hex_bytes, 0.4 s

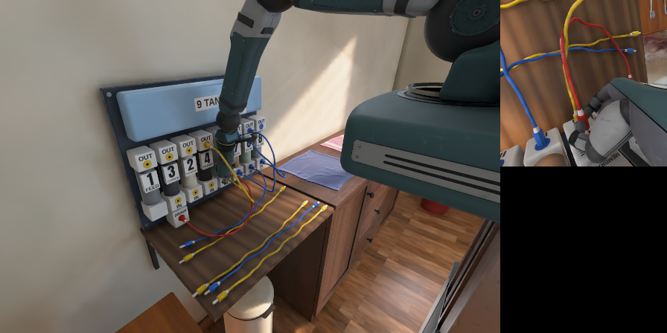R -89 418 774, 4 71 70, -35 67 -66, 1, tips 21 36 107, 18 58 108, 7 45 62. Camera 550, -1 45 89, 100 2 0

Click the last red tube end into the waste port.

7D47FA812800800800FFF800800800800800800800800800
